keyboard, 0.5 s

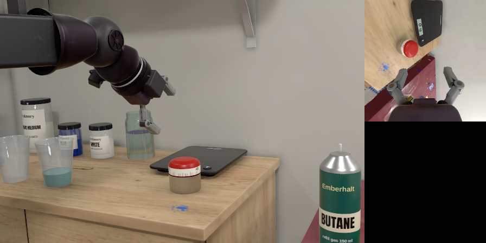R -37 103 746, 43 64 63, 36 -76 54, 70. Camera 264, -1 16 99, 100 5 0

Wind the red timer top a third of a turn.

> f38
